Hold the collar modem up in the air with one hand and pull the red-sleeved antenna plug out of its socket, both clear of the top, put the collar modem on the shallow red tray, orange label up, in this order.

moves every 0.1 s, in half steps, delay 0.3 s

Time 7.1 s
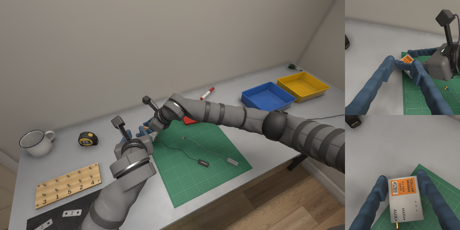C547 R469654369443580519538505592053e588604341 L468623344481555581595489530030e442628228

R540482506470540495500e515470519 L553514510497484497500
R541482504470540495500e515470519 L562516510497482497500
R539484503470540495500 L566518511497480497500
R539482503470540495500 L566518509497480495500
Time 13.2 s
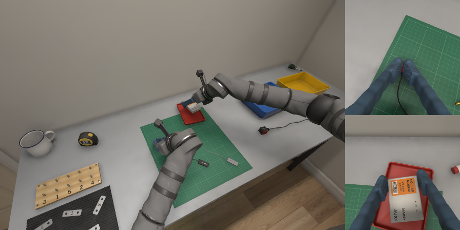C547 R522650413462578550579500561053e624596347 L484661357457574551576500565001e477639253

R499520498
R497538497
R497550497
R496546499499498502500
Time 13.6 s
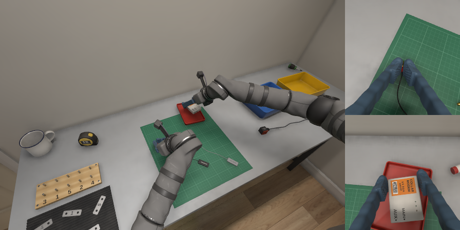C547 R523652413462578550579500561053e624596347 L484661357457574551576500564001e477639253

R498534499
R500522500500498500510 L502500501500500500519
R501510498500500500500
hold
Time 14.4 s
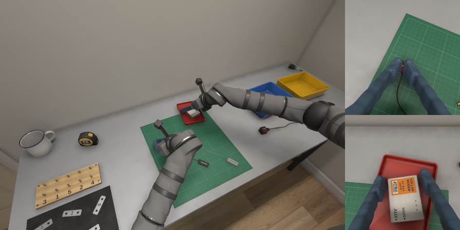C547 R522660412461578549579500561063e623601345 L484661357457574551576500565022e477639253

hold
hold
hold
R504478493 L504478493
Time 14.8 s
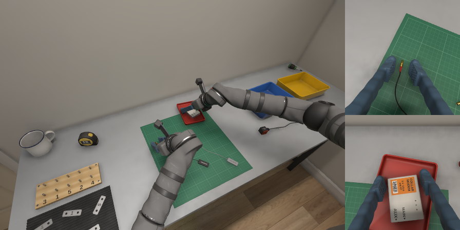C547 R522660412461578549579500561063e623601345 L484661357457574551576500564025e477639253

R512454487500500500540 L510456486500500500540
R523430480500500500540 L516432475500500500540
R532416476500500500540 L516420467500500500540
R543406473498500499540 L512410458500500500540
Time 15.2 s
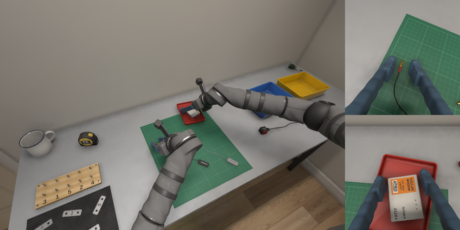C547 R523657412461578549579500561063e624600345 L484658356457574551576500564025e478639253

R550402471498500499540 L508404452500500500540
R550412473 L507414454500500500540
R540432478 L503432463499498502540
R525458486 L503458476498498501540
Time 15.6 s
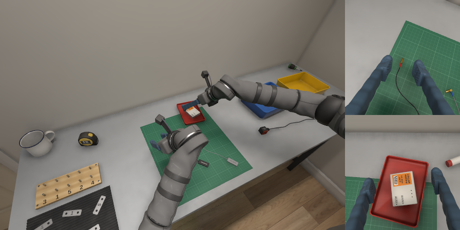C547 R529644408461578550579500561117e632593346 L487645351458574552577499564064e485641252

L500480487498498501540
L499492496498498501540
L500498500500500500538
R500498500
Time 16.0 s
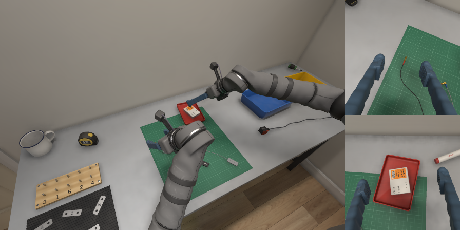C547 R534635405461578549579501561124e638589346 L487637346457574551577500564086e491642253

hold
L500500500
hold
hold
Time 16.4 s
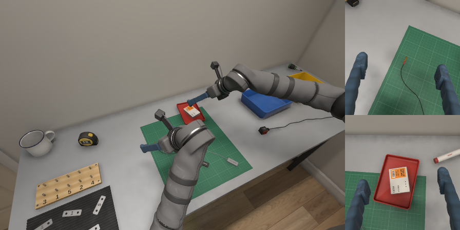C547 R534635405461578549579501561124e638588346 L487636346457574551577500564124e492642253

hold
hold
hold
hold
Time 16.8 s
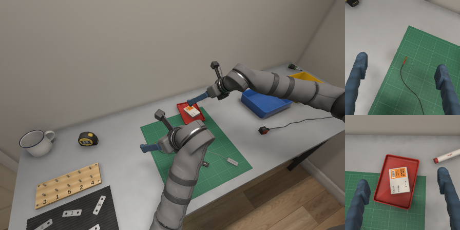C547 R534635405461578549579501561124e638588347 L487636346457574551577500564124e491642253

hold
hold
hold
hold
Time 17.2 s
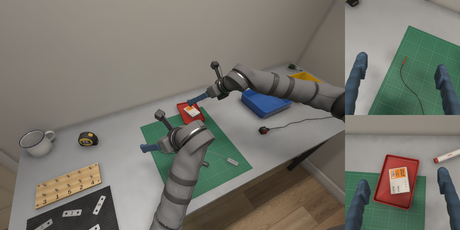C547 R534635405461578549579501561124e638588347 L487636346457574551577500564124e491642253

hold
hold
hold
hold
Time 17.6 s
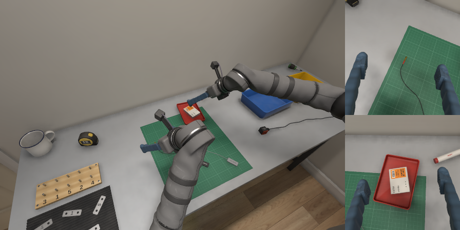C547 R534635405461578549579501561124e638588347 L487636346457574551577500564124e491642253

hold
hold
hold
hold
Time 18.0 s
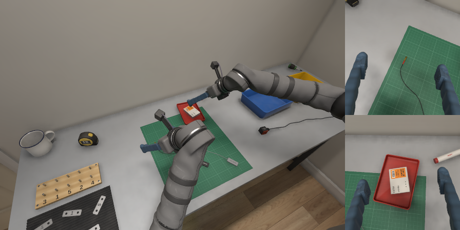C547 R534635405461578549579501561124e638588347 L487636346457574551577500564124e491642253

hold
hold
hold
hold
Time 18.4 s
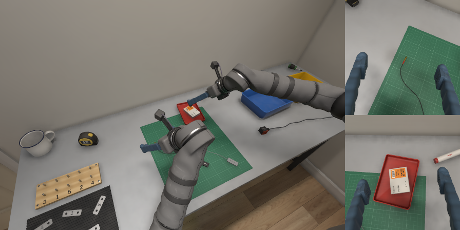C547 R534635405461578549579501561124e638588347 L487636346457574551577500564124e491642253

hold
hold
hold
hold
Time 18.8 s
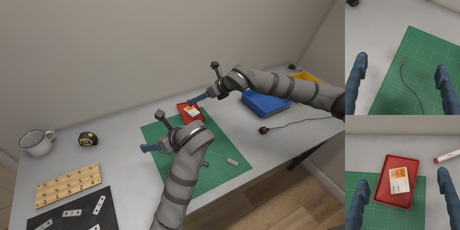C547 R534635405461578549579501561124e638588347 L487636346457574551577500564124e491642253

hold
hold
hold
hold
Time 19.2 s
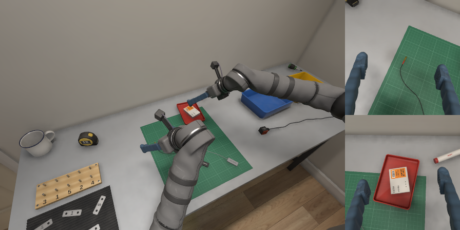C547 R534635405461578549579501561124e638588347 L487636346457574551577500564124e491642253

done
